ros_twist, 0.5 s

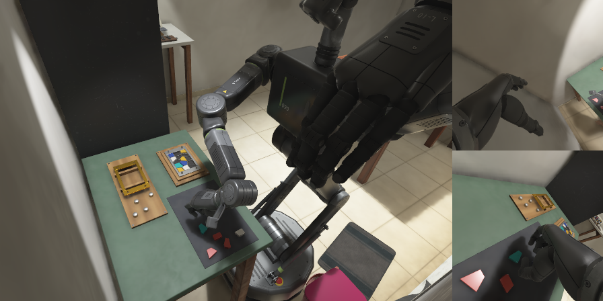R 454 77 28, 0 -3 -100, 46 -88 3, 17, tips 17 24 107, 17 70 107, 6 43 74, -10 40 66, -22 39 60. L 456 402 577, 0 0 -100, -100 0 0, 96, tips 15 12 123, 21 -106 124, 4 -106 125, -13 -107 122, -28 -104 102. Base. Camera 689 528 756, -43 -63 -65, -85 52 6

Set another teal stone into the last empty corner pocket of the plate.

right_twist: {linear: {x: 0.000, y: 0.016, z: -0.019}, angular: {x: 0.00, y: 0.00, z: -0.08}}
right_gripper: {position: 0.017}
right_thumb: {thumb_x: 0.000, thumb_y: 0.000, thumb_z: 0.000}
right_index: {index_x: 0.000, index_y: 0.000, index_z: 0.000}
right_middle: {middle_x: 0.000, middle_y: 0.000, middle_z: 0.000}
right_ring: {ring_x: 0.000, ring_y: 0.000, ring_z: 0.000}
right_little: {little_x: 0.000, little_y: 0.000, little_z: 0.000}
left_twist: {linear: {x: 0.000, y: -0.002, z: 0.001}, angular: {x: 0.00, y: 0.00, z: 0.00}}
left_gripper: {position: 0.096}
left_thumb: {thumb_x: 0.000, thumb_y: 0.000, thumb_z: 0.000}
left_index: {index_x: 0.000, index_y: 0.000, index_z: 0.000}
left_middle: {middle_x: 0.000, middle_y: 0.000, middle_z: 0.000}
left_ring: {ring_x: 0.000, ring_y: 0.000, ring_z: 0.000}
left_little: {little_x: 0.000, little_y: 0.000, little_z: 0.000}
cmd_vel: {linear: {x: 0.000, y: 0.000}, angular: {z: 0.000}}
